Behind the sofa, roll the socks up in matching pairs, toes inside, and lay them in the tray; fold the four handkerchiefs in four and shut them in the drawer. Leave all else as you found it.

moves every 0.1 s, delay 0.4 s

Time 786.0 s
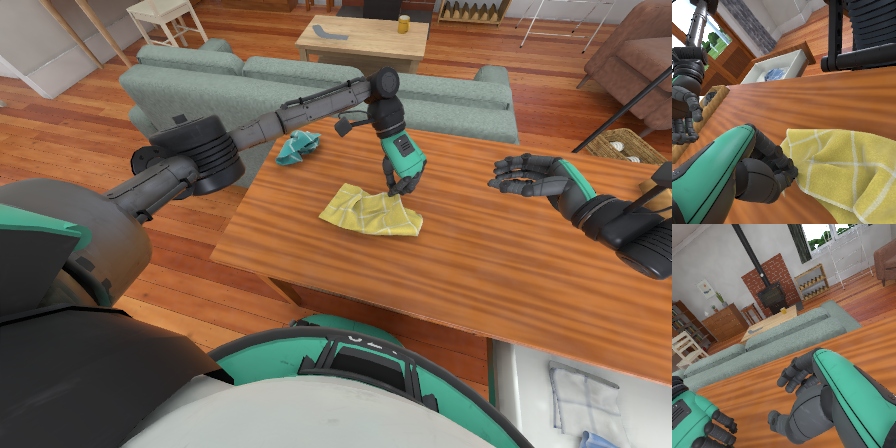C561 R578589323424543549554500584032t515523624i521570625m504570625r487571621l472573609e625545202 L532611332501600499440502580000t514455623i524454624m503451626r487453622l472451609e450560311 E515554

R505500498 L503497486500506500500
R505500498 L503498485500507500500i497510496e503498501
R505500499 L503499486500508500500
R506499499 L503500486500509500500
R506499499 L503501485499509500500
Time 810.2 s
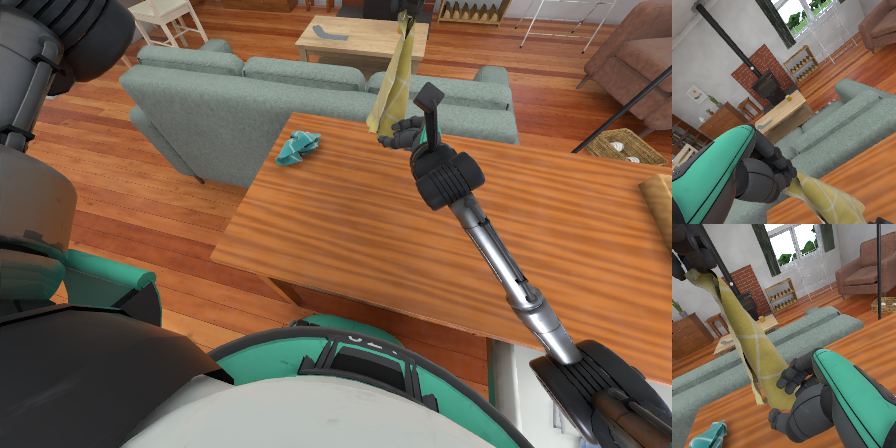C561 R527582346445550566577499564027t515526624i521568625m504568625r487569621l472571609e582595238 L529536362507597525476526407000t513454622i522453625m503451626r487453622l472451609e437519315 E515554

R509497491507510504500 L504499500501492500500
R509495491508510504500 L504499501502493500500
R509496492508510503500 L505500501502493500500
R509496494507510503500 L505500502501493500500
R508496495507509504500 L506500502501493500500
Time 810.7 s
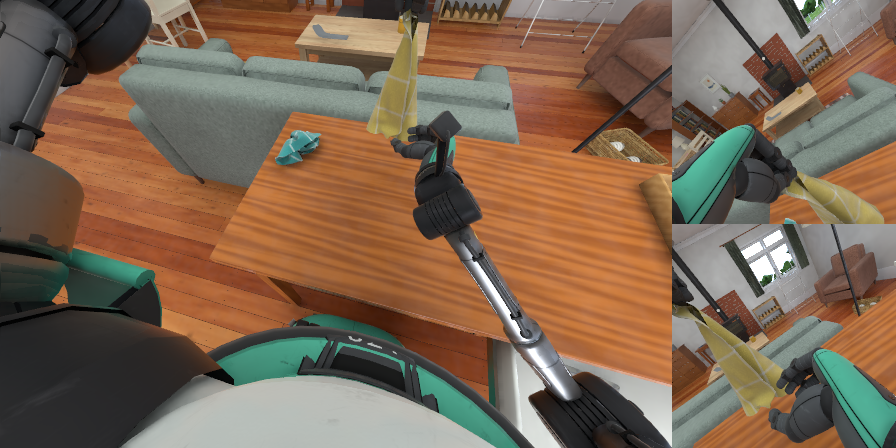C561 R533580340454538581587499550027t515526624i521568625m504568625r487569621l472571609e580599228 L530536362503596526487526404000t513454622i522453625m503451626r487453622l472451609e442517315 E515554

R507496496507509504500 L505500502501493500500
R505497498 L504500501501495500500e510496499
R502498499502502501500e500500501 Le503496499
R500499500
hold
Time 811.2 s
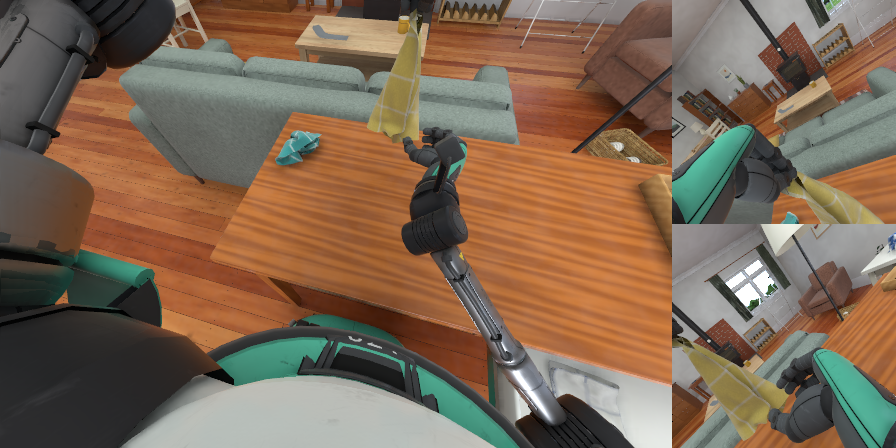C561 R538577337466525591594499535027t515526624i521568625m504568625r487569621l472571609e574601221 L532536363500596529498529404000t513454622i522453625m503451626r487453622l472451609e449516315 E515554

hold
hold
hold
hold
hold
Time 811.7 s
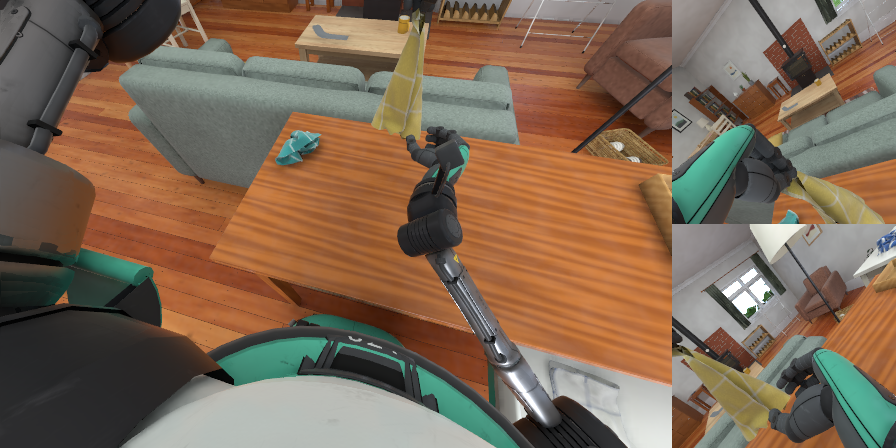C561 R540576337470520593595500530027t515526624i521568625m504568625r487569621l472571609e573602220 L533536363499596529502529404000t513454622i522453625m503451626r487453622l472451609e451515315 E515554

hold
hold
hold
hold
hold
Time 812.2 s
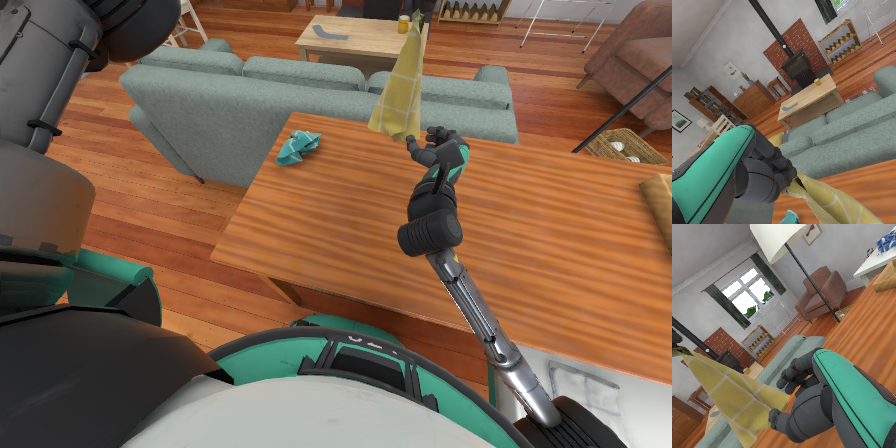C561 R540576337470520593595500530027t515526624i521568625m504568625r487569621l472571609e573602220 L533536363499596529502529404000t513454622i522453625m503451626r487453622l472451609e451515315 E515554

hold
hold
hold
hold
hold
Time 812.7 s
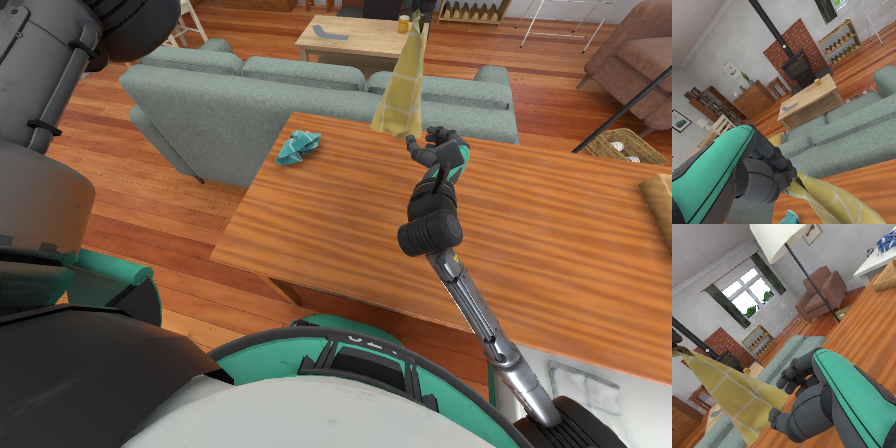C561 R540576337470520593595500530027t515526624i521568625m504568625r487569621l472571609e573602220 L533536363499596529502529404000t513454622i522453625m503451626r487453622l472451609e451515315 E515554

L500499499
hold
hold
hold
hold
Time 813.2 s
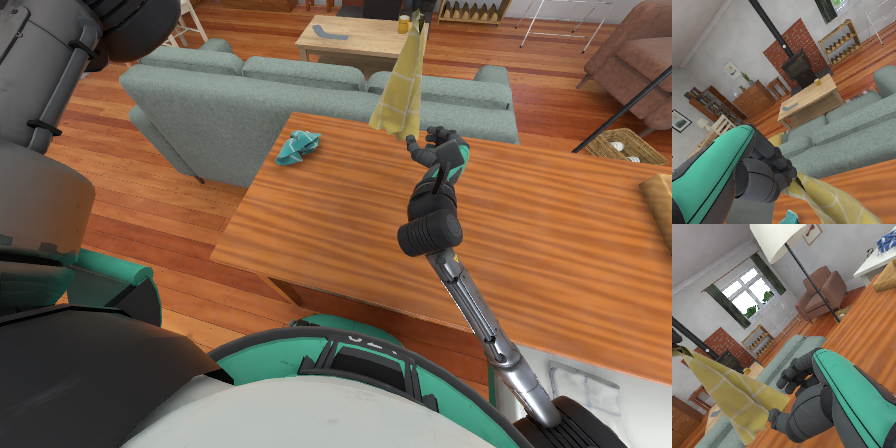C561 R540576337470520593595500530027t515526624i521568625m504568625r487569621l472571609e573602220 L533536363499596529502529404000t513454622i522453625m503451626r487453622l472451609e451515315 E515554

hold
hold
hold
hold
hold
